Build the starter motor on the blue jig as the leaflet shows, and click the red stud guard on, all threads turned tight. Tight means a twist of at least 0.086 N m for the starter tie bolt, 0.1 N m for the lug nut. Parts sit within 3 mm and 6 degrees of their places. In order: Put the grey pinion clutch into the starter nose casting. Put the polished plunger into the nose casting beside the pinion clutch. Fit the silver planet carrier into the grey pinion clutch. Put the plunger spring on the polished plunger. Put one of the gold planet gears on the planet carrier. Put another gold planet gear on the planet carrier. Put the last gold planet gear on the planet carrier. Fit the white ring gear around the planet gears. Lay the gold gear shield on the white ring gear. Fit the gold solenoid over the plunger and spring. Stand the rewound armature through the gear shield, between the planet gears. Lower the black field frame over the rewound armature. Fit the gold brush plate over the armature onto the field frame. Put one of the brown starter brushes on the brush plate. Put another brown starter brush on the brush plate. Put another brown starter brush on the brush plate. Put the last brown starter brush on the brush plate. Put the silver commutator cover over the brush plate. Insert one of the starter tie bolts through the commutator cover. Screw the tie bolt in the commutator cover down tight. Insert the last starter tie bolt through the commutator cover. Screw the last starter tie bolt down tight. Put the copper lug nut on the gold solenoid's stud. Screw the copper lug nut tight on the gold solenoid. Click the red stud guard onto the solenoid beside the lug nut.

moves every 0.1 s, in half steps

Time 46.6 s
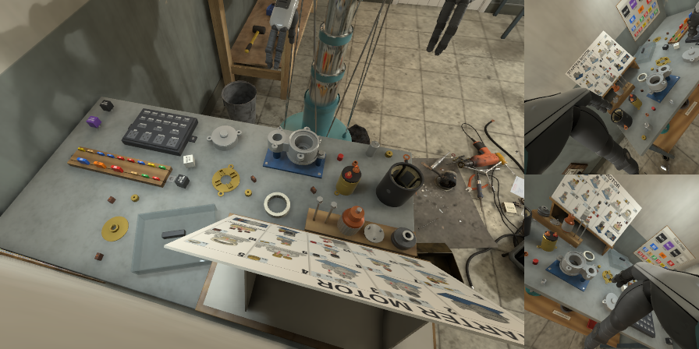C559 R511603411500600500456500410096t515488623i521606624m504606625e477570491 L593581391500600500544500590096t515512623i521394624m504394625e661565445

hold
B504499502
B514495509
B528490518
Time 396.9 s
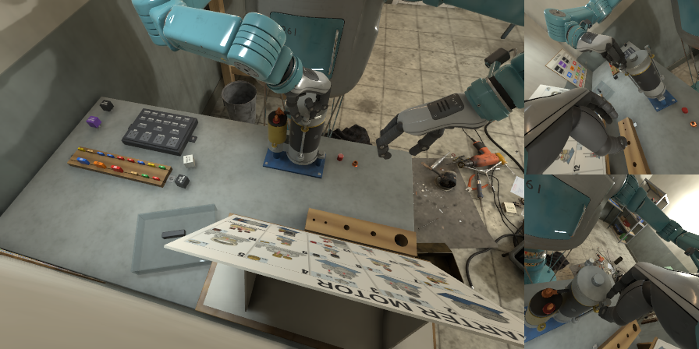C559 R520602352503600502590497543010t515530624i515564626m507545571e448565388 L563599325500600500600500498036t515479624i524428625m506428625e637562371

R502500499498416501500t501506499i501494499m500498502e592492478
R500500500499438503500t500501500i500499500m500499501
R500500500499468503500m500500501e538484496
hold
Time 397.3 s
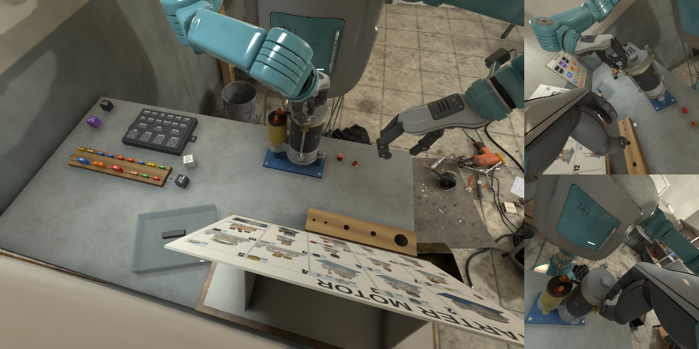C559 R521602352502600502569497573005t515532624i516562625m507544573e463564384 L563599325500600500600500498036t515479624i524428625m506428625e637562371

hold
hold
R500500500500500500500
R499500498t500505500i500495500
R501500497500502500500
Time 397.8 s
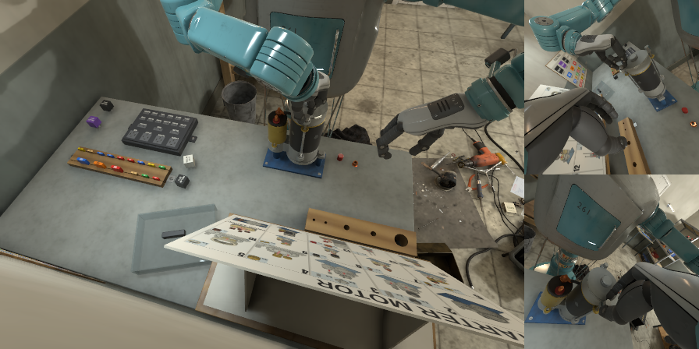C559 R521602352501600502568498573007t515531624i515563626m507544574e463563384 L563599325500600500600500498036t515479624i524428625m506428625e637562371

R504500498498506501500t500505500i501494500e496492500
R502500499498514501500t500505500i500499500e483492502
R499500498500528500500t500503499i501496499
R499502498500554500500t500507497i501492497m500500498
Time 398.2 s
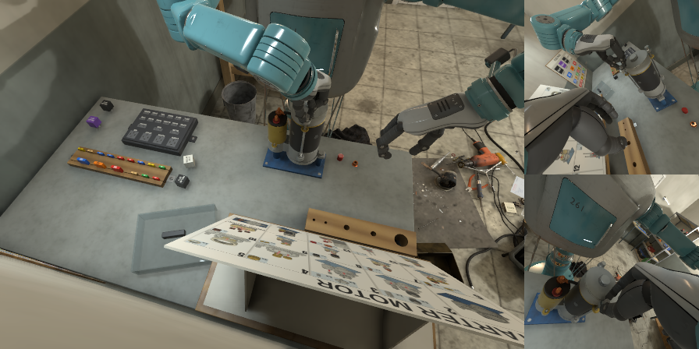C559 R521601351501600501576498565001t515536625i516560626m507544574e459562385 L563599325500600500600500498036t515479624i524428625m506428625e637562371

R500502500500578500500t501510496i502488496m500500497e412494522
R498500501500598500500m500500497
R497500499500608500500m500500497
R497500499499606498500m500500497e425448542
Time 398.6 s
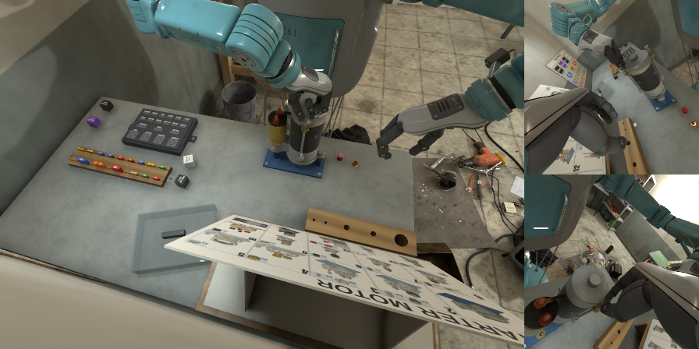C559 R521602352500600500600500507000t515536624i516558626m507544571e441559391 L563599325500600500600500498036t515479624i524428625m506428625e637562370

R498500501499600498500m500500497
R500500500499592498500
R500500500499586498500m500500497
R500500500500582500500
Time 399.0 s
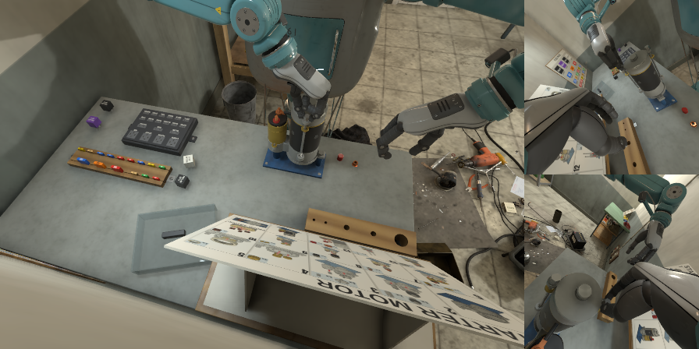C559 R521602352501600499582498443000t515536624i516558626m507544568e436544397 L563599325500600500600500498036t515479624i524428625m506428625e637562371

R498500501500582500500e529446508
R500500500500586500500t502510497m500500497e535474494
R500500500500586500500
R500500500500586500500
